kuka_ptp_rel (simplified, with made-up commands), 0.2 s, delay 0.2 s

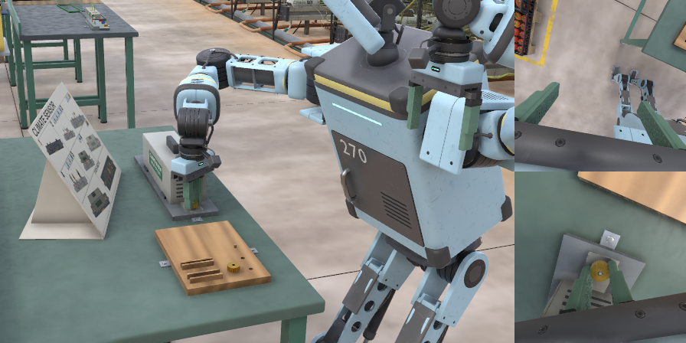R joints 111 65 -101 123 -98 80 124, 403 -302 35, 0 0 -100, 91 41 0, 23. L joints 30 118 35 116 -44 110 -138, 282 367 402, 0 0 -100, 0 -100 0, 110. Torso joints 439. Base. Camera 1115 1163 754, -49 -79 -36, -86 51 4

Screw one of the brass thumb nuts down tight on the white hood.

R: PTP_REL {A1 0.00, A2 0.00, A3 0.00, A4 0.00, A5 0.00, A6 0.00, A7 0.06}
R: GRIP(38.0)
